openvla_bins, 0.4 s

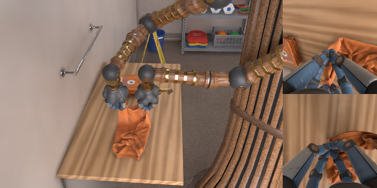R -122 63 1543, 6 57 82, 66 60 -46, 0, tips 0 -8 180, 13 -3 177, -1 11 178, -9 1 181. L 39 67 1529, 5 56 82, 66 60 -45, 1, tips 0 7 182, 8 -3 183, 1 -14 179, -10 -2 181. Base. Camera 1080, -3 -82 -57

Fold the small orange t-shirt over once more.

125 142 109 157 130 126 0 128 128 128 128 128 128 128 128 128 128 128 128 125 142 108 156 130 127 0 128 128 128 128 128 128 128 128 128 128 128 129 128 128 128
